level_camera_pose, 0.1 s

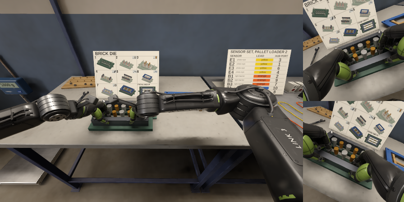R -93 383 341, -34 94 -1, -4 -1 100, 6, tips 16 33 123, 16 63 125, 7 45 63, -10 43 56, -22 42 51. L -204 384 343, 34 94 4, 4 2 -100, 7, tips 15 -32 124, 16 -62 125, 7 -45 63, -10 -43 56, -22 -42 51. Base. Camera 440, 0 62 78, 100 0 0
R477596335466594499496499600006t500500500i500500500m500500500r500500500l500500500 L449596336534594504504502400007t500500500i500500500m500500500r500500500l500500500 B500500500

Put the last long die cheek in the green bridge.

R477595335466594499496499600000t501535482i506463480r500499501 L449595336534594503504502400000t508461480i508537479
